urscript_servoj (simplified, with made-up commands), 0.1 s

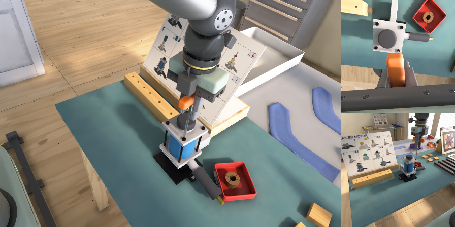R joints 6 16 -5 105 2 59 -25, 499 -89 1101, 0 0 -100, 22 -98 0, 19. Torso joints 574. Camera 200 -342 1474, 49 51 -71, 78 -62 9
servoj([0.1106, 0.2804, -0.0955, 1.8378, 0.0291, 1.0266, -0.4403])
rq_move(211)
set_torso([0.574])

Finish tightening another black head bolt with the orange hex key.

servoj([0.1118, 0.2823, -0.0952, 1.8343, 0.0288, 1.0300, -0.4454])
rq_move(255)
